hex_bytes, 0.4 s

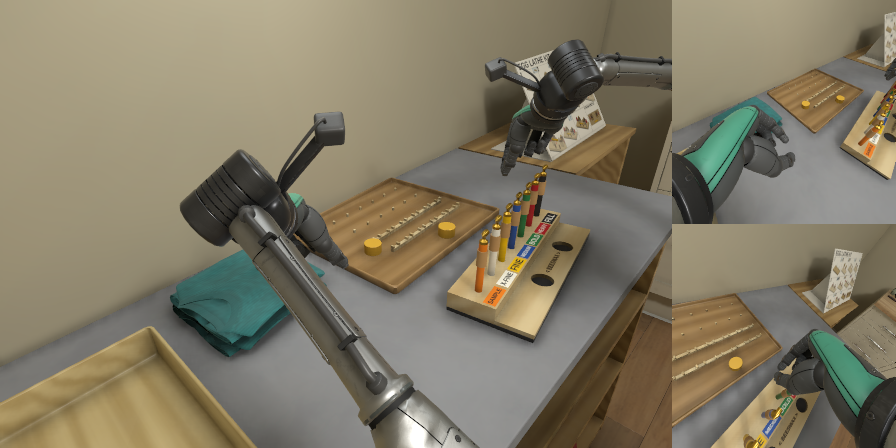R 291 309 746, -25 97 7, 29 0 96, 0, tips 15 38 124, 16 56 126, 6 44 75, -10 41 66, -22 39 59. L -22 295 464, 52 82 23, 38 1 -92, 8, tips 15 -31 124, 16 -63 125, 6 -44 74, -10 -40 66, -22 -39 60. Base. Camera 489, -3 48 88, 100 7 0

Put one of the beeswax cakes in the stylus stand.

8698338C5800800800CF78017198017EE8EC801800800800800800800800800800800800800800800800EC7800800800800800800800800800800800800800800800800800800
